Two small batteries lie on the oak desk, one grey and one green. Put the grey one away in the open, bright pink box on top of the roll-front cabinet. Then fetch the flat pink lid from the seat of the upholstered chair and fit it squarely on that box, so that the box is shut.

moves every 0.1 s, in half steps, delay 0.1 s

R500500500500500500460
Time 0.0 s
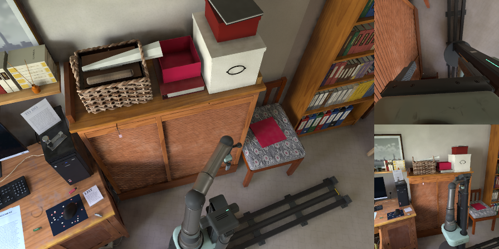C557 R545904447500600500536500407110e500845368

R491502496500500500460
R474504492500502500460
R450506483500506500461
R425512474500508500500
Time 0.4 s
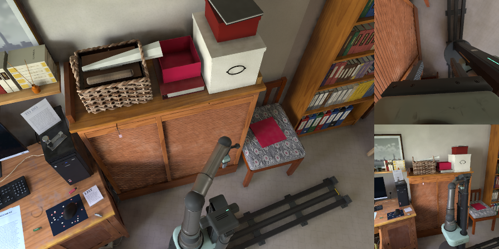C557 R540905445500600500534500406066e499844364

R407514468500508500500
R403514469500508500500
R400514468500510500500
R399514466500510500500
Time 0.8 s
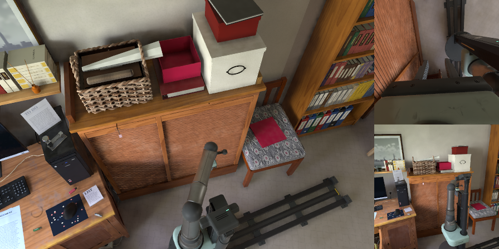C557 R518908438500600501527500404042e496843350

R396514465498510501500
R396516465498510501500
R396516465500510500500e494502462
R401514465501510502500e493502467
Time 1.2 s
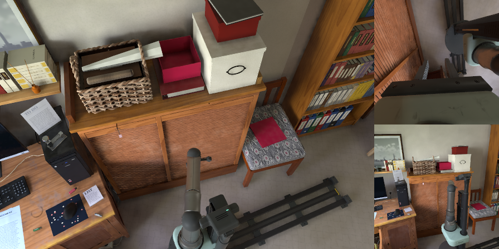C557 R495912430501600500520500402042e495843340

R402514467499510503500e495502475
R399516466498508501500
R396516465500508500500
R399514466501510502500
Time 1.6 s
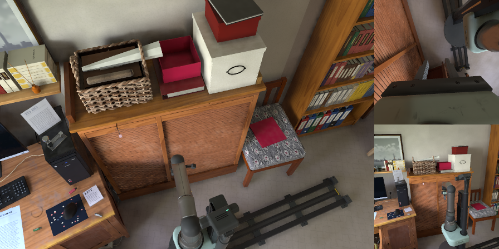C557 R473915423501600500513500401042e495843336

R402516467499510503500
R398516467498508501500
R396516465500510500500
R396514465500510500500
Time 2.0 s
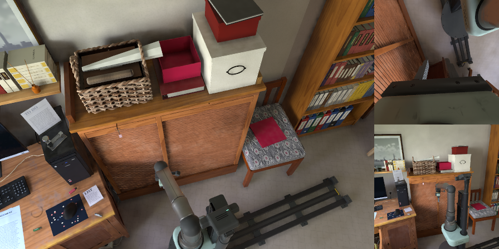C557 R450919415501600500505500400042e494843338

R398514467499510503500
R400516468499508503500
R402516467500508500500
R398516467500510500500
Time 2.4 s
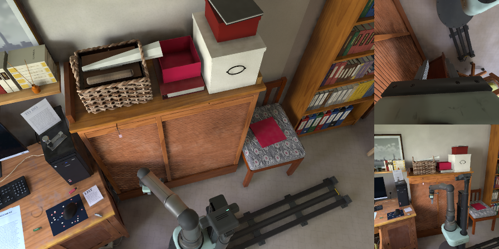C557 R428922408501600500498500400042e490843346

R395516466501510502500
R396516465501510502500
R398516464498510501500
R400516468498510501500e453514567
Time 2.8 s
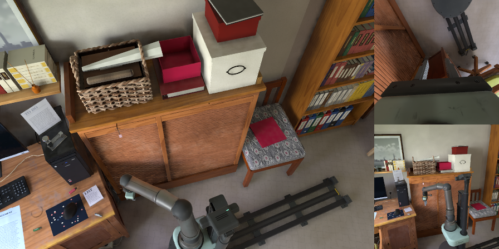C557 R402926399501600500489500401042e482844359

R400516468501510502500e449520567
R400516468501510502500
R395516464500508500500
R396516465498510501500
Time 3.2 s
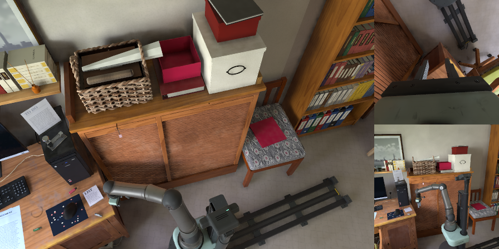C557 R379930392501600500482500402042e467850373

R399516466499510503500
R400516468501510502500
R406516469501508502500
R416514470501508502500
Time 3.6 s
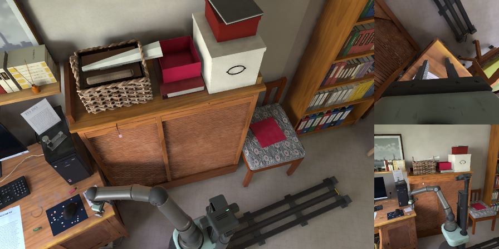C557 R360933385501600500476500403042e449859378

R437510479501506502500
R458508487500504500500
R480502493e481516507
R492500498
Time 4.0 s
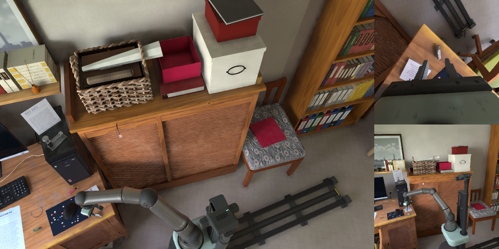C557 R350934382501600500472500404042e440865378

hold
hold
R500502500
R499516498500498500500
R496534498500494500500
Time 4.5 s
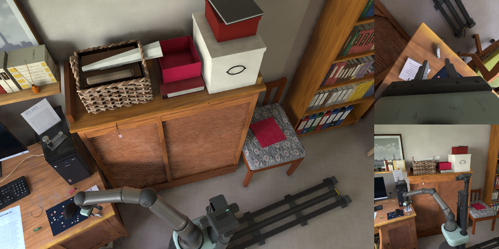C557 R350935382500600500472500404042e439866379

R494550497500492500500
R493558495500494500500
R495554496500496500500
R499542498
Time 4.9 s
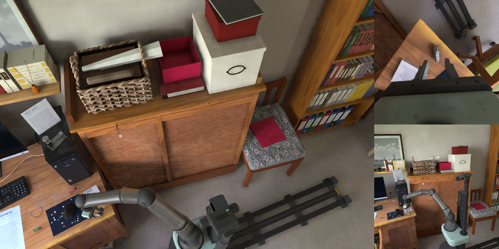C557 R349946381501600500477500403042e436869380

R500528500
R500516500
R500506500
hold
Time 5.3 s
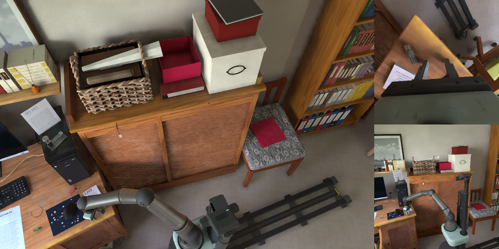C557 R348951381500600500477500403042e436869380

hold
R500486500500500500489
R503472505500498500500
R512470525498494501500
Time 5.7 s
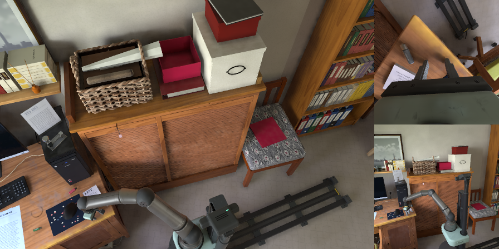C557 R349949381501600500478500403031e436869380

R524478549498490501500
R533490564500486500500
R533502564500484500500
R522518545500490500500e515502526
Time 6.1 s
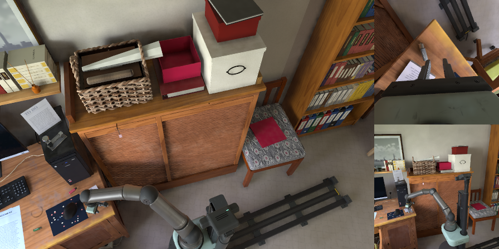C557 R354946392500600500486500401031e442866385

R508528518
R501526502
R500518500
hold
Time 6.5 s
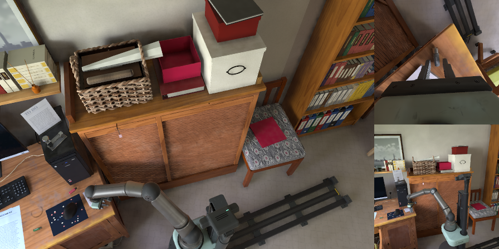C557 R356951396500600500489500401031e443867387

hold
hold
R500500500500500500469
hold
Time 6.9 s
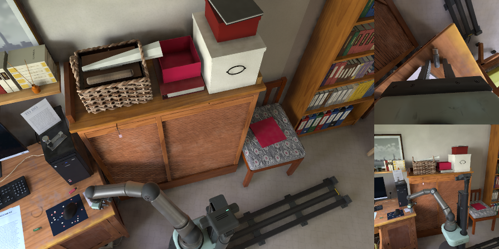C557 R356951396500600500489500401026e443867387

hold
hold
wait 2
R500486500
R500468500
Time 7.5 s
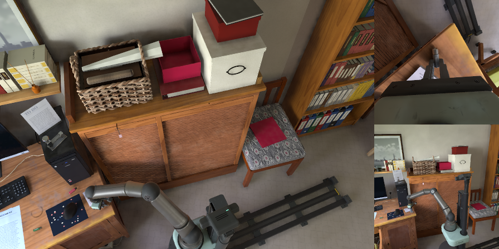C557 R356950396500600500489500401013e443867387

R501440497
R500418496501500502500
R498406485501500509500
R496406473502500515500
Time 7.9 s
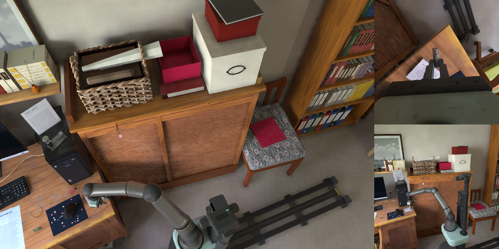C557 R356934395497600500489500401013e447863383

R493408460501500522500e544462472
R491412449502498527500e551460468
R493414448503498529500e556460461
R493412444502500531500e557462455
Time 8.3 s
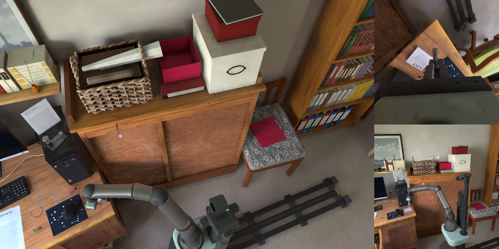C557 R354914384478597502490500401013e457854375

R492412447502500531500
R492412447504500530500
R492414447503500529500
R492412447502498531500
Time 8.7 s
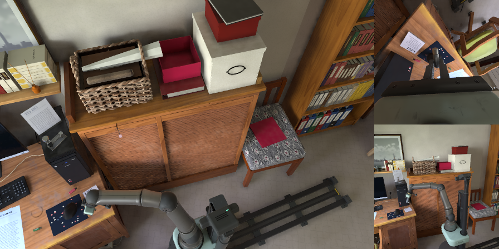C557 R353894372456590505490500401013e469847365

R492410447502498531500
R494408446502500531500
R494410446502500531500
R494410446504500530500
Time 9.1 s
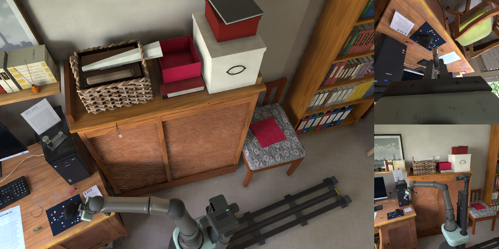C557 R351874361436576506490500400013e478844355

R494410446504498530500
R494408446502498531500
R495410447502500531500
R495418452503500529500
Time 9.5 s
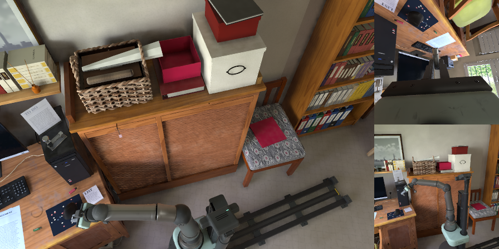C557 R350854348420559507491500400013e484843348

R496438465502500520500
R498460476501500513500
R498484489
hold
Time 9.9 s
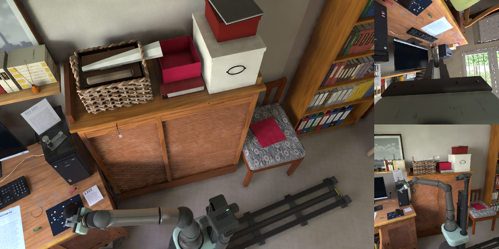C557 R349844343414550508491500400013e486843346

R498500501
hold
hold
R500496500
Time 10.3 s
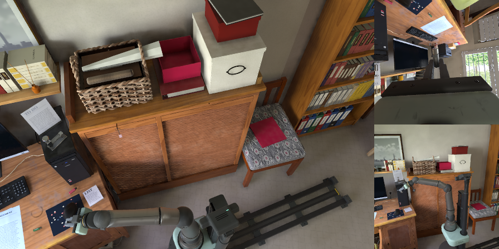C557 R349844343414550508491500400013e485843346

R500488500e501488497
R500480500e502476496
R501472502e502470499
R500466500e500466500
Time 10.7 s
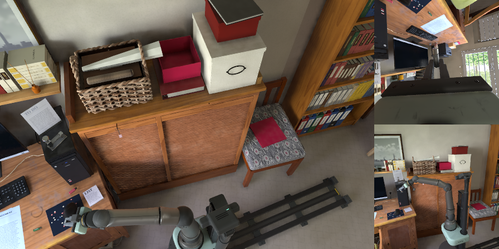C557 R349840343414550508491500400013e486839346

R500458500e498462501
R499450503e498460504
R499450498e498460504
R500458500e500460500
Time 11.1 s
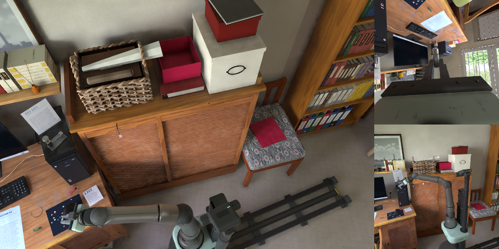C557 R349830343414550508491500400013e485830347

R500462500e502460499
R502460499e502460499
R500460500e500460500
R500462500e500460500
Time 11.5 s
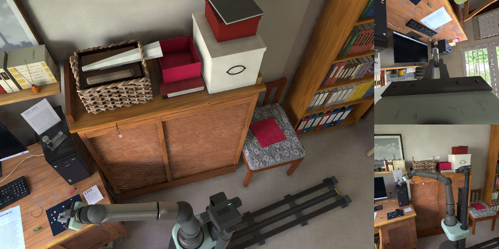C557 R349821343414550508491500400013e485821346

R500460500e500460500
R501460497e500460500
R500458500e500460500
R500460500e500460500
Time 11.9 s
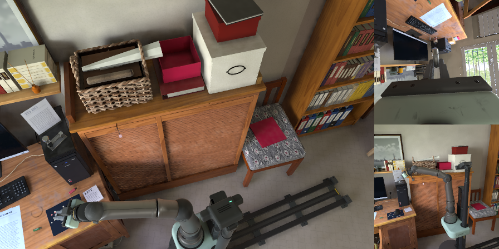C557 R349812343414550508491500400013e485812347

R500462500e500460500
R500460500e500460500
R500460500e500460500
R499462503e502460499
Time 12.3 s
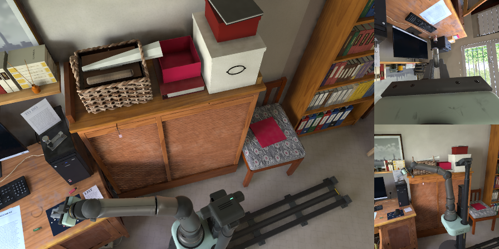C557 R349803343414550508491500400013e485803347

R500460500e500460500
R500460500e500460500
R500462500e500460500
R500460500e500460500
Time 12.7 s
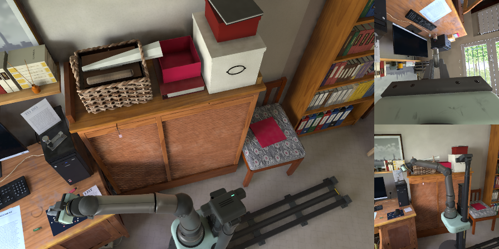C557 R349794343414550508491500400013e485794347

R501460497e500460500
R500462500e502460499
R500460500e500460500
R500460500e500460500
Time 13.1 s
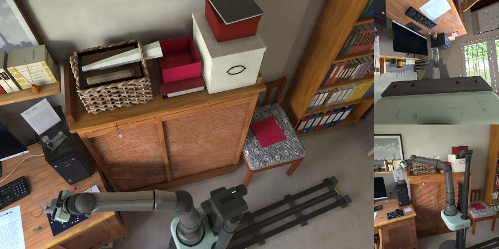C557 R349785343414550508491500400013e485785347

R500460500e500460500
R500460500e500460500
R500460500e500460500
R500466500e503460498
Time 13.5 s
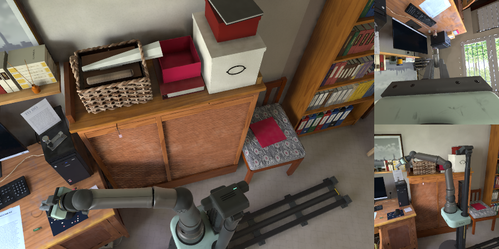C557 R349776343414550508491500400013e485777347

R500474500e504460495
R500480500e502472496
R500488500e502486499
hold
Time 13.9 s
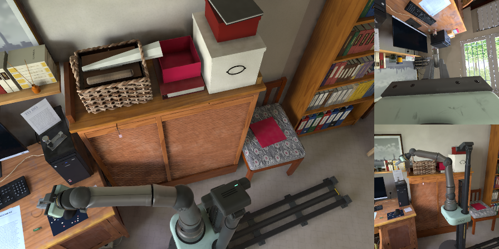C557 R349772343414550508491500400013e486770346

hold
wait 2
B500500499
B498500493
B496500485
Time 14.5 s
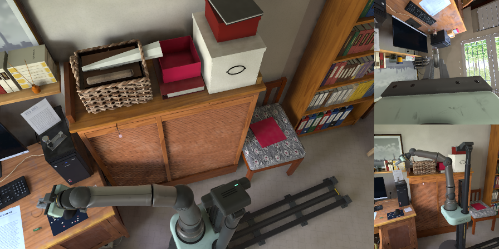C557 R349772344414550508490500400013e486770346

B494500477
B492500470
B490500463
B488499455
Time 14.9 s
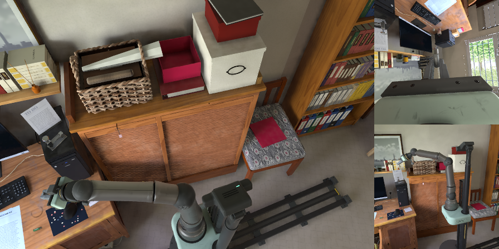C557 R352772356415550515483500401013e489770349

B486498448
B484498443
B482497437
B480495433
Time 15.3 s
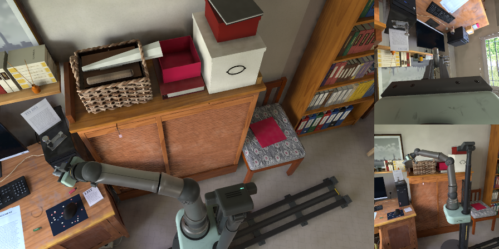C557 R363772388419550530465500406013e495770355

B479494428
B478493425
B478491422
B478489420
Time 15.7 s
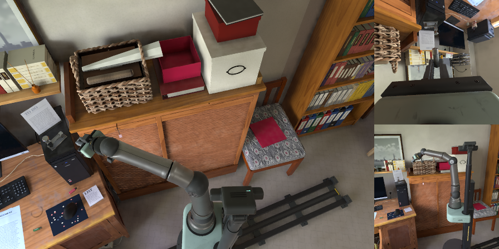C557 R380772421427550546447500415013e505770363

B478488419
B479487419
B480485419
B481484421
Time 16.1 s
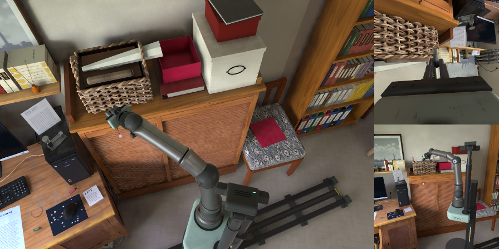C557 R411772458440550563427500431013e516770371

B482484423
B485484426
B487484429
B488484433
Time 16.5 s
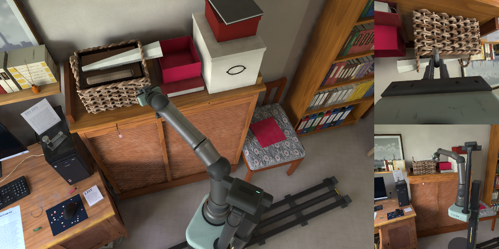C557 R446772487457550575413500450013e528770378

B490485439
B492487444
B494488450
B495490457
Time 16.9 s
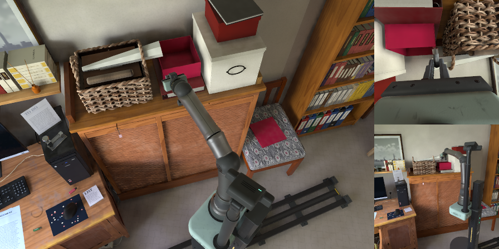C557 R477772506471550582406500467013e537770383

B496492464
B498493472
B499495479
B499497487
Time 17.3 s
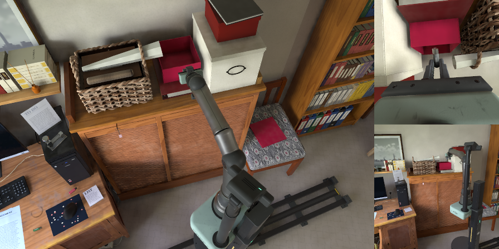C557 R496772514480550584403500478013e541770385

hold
hold
hold
hold
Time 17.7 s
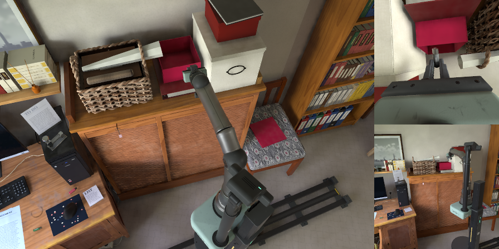C557 R498772515481550584402500478013e542770386

hold
R496502514
R490504531503500501500
R481508559505500501500
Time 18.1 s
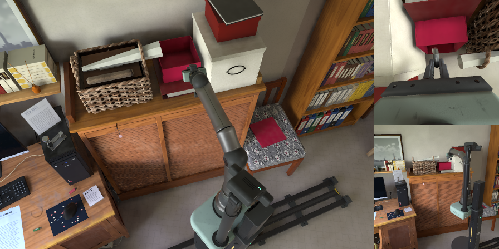C557 R496773520481549585402500479013e543771390

R474510578505498501500
R470512592508498502500
R470512596508498502500
R469512594508498502500
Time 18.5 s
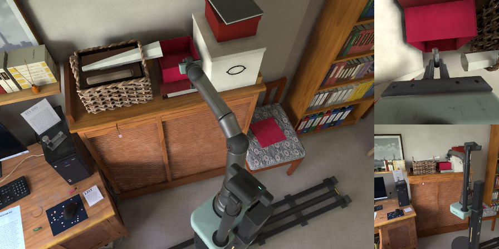C557 R491775537480545587403500477013e547776412

R469512594508500502500
R469512594510500501500
R470510592510498501500
R475516584
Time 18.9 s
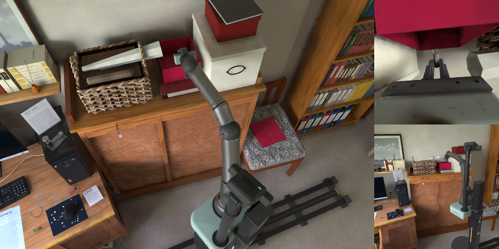C557 R484778558479540589403500477013e539788433

R479524568500500500500
R486536540492500498500
R495548515486500496500
R501554502482500497500
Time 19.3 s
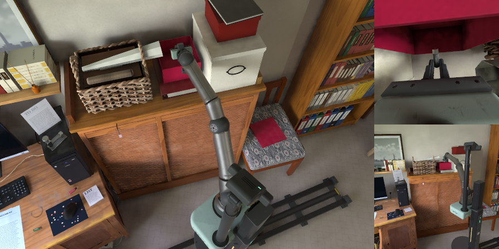C557 R481786568479545587403500476013e532798445

R502558499478500494500
R498558501478500494500
R499556498479500496500
R501550497481500495500
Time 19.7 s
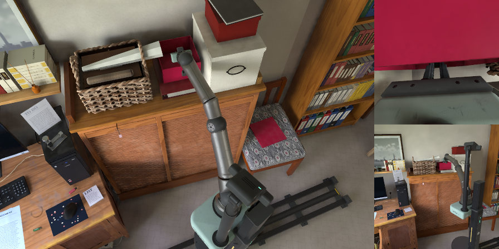C557 R481798568481559578403500476013e528804449

R501542497484500496500
R499532498489500497500
R502518499495500499500
R502508499497500499500
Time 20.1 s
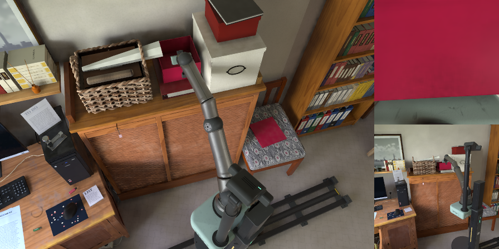C557 R481806567482567573403500476013e526808451

hold
hold
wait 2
R498500501500500500540
R500500500500500500540
